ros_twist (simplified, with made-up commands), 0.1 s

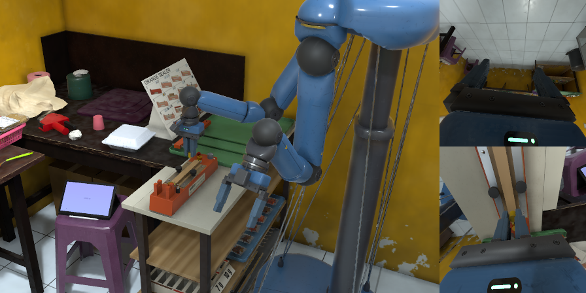R 514 21 135, 0 -1 -100, 98 -18 0, 15. L 228 543 258, 23 52 -82, -91 41 0, 94. Base. Camera 35 1485 932, 22 -87 -45, -97 -25 2

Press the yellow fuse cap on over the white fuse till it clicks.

right_twist: {linear: {x: -0.009, y: 0.239, z: 0.019}, angular: {x: 0.00, y: 0.00, z: 0.00}}
right_gripper: {position: 0.000}
left_twist: {linear: {x: 0.000, y: 0.000, z: 0.000}, angular: {x: 0.00, y: 0.00, z: 0.00}}
left_gripper: {position: 0.094}
cmd_vel: {linear: {x: 0.000, y: 0.000}, angular: {z: 0.00}}
